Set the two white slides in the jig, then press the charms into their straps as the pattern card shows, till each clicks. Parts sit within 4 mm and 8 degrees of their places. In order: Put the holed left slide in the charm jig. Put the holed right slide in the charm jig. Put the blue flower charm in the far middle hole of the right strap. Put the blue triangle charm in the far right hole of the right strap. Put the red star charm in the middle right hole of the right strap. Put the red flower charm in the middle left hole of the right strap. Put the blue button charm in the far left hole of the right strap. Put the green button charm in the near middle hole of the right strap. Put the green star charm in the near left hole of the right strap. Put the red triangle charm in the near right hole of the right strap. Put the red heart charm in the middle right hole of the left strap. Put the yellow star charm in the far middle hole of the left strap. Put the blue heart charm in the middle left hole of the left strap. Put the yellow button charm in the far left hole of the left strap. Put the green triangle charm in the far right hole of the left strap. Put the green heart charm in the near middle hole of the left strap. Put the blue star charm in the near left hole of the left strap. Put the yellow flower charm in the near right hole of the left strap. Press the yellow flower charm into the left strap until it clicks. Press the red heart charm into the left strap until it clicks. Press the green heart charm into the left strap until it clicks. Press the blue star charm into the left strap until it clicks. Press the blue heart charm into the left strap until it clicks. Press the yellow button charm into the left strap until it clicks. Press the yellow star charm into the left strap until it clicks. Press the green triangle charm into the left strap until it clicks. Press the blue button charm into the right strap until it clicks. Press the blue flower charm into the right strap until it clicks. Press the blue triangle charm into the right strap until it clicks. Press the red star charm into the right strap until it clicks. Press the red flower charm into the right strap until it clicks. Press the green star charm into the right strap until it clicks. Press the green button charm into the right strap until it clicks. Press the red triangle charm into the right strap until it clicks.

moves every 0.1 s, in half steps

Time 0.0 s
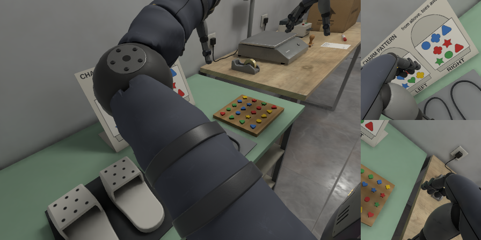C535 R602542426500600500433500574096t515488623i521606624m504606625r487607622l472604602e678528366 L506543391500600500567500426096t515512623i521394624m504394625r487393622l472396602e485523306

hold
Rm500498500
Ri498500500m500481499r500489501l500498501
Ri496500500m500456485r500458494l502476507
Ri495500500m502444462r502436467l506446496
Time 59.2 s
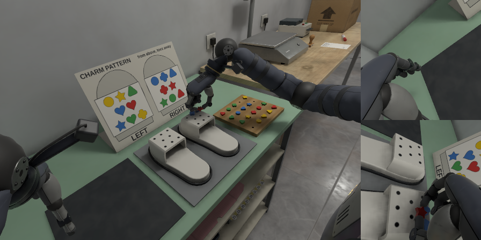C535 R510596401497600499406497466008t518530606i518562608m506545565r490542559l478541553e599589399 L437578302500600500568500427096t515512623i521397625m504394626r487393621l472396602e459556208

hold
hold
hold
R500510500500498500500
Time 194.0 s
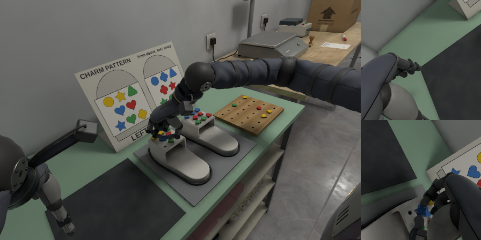C535 R481596363498600500402498518008t518531606i518562608m507544565r490541559l478540553e577564397 L437578302500600500568500427096t515512623i521397625m504394626r487393621l472396602e459556208

R493504493
hold
hold
hold
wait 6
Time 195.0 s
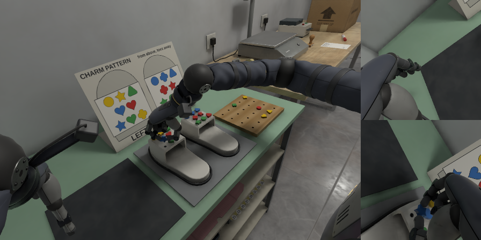C535 R480596363497600500402497518008t518531606i518562608m507544565r490541559l478540553e576565396 L437578302500600500568500427096t515512623i521397625m504394626r487393621l472396602e459556208

R500512500500498500500
R499522501500494500500
R499524501
R499518501
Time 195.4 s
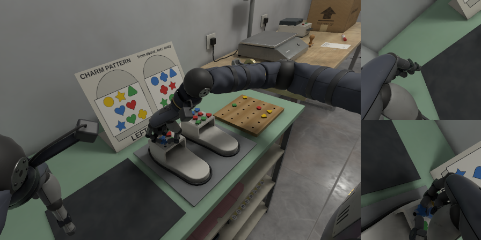C535 R480600363497600500401497515008t518531606i518562608m507544565r490541559l478540553e576567396 L437578302500600500568500427096t515512623i521397625m504394626r487393621l472396602e459556208

R500514500
R501512499
R501508499
hold
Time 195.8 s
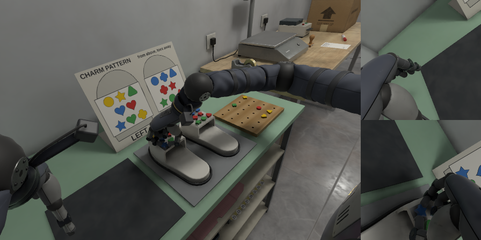C535 R480602363497600500401497515008t518531606i518563608m507544565r490541559l478540553e576568396 L437578302500600500568500427096t515512623i521397625m504394626r487393621l472396602e459556208

hold
hold
hold
hold
Rt500501500i501497499
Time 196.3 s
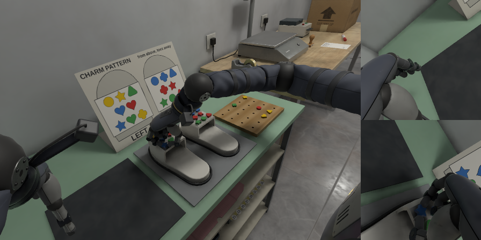C535 R480602363497600500401497515008t518531606i518563608m507544565r490541559l478540553e576568396 L437578302500600500568500427096t515512623i521397625m504394626r487393621l472396602e459556208

R500500500t500501500i500499500
Rt500499500i500501500
Rt500497500i500503500
Rt500495501i500504499
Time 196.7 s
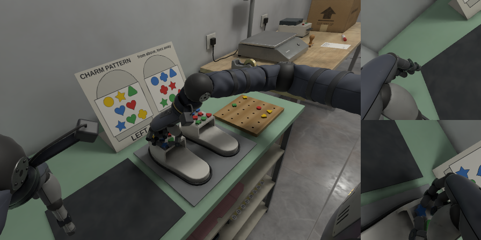C535 R480602363497600500401497515011t518529607i518565608m507544565r490541559l478540553e576568396 L437578302500600500568500427096t515512623i521397625m504394626r487393621l472396602e459556208

Rt499495500i499505499m500500501r500500501l500500501
Rm500499505r500500502l500499503
Rt499499499m500500506l500499504
Rm500500506r500500502l501499504
